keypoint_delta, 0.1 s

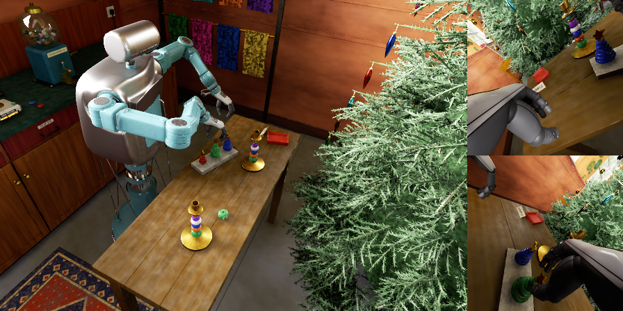R -36 871 1168, 0 100 0, 99 0 12, 35, tips 15 22 124, 24 72 125, 7 71 125. L 1 906 1453, 0 100 0, -98 0 21, 30, tips 15 -24 124, 24 -69 126, 6 -69 125. Base. Camera 1010, 4 64 77, 100 -6 0

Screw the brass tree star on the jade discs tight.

R498500499511500478486500522t500500500i500499501m500500500 L500500500504500499496500501t500501500i500500500m500500500
